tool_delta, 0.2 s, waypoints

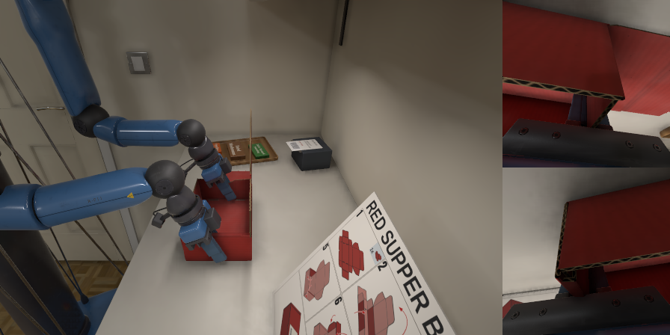R -76 495 447, 42 91 -1, 1 0 100, 14. L -65 497 676, 43 90 -1, 1 0 100, 6. Base. Camera 518, 0 51 86, 100 1 0

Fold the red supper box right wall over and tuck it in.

R500503505500499500497 L499501502500500500494 B500500500
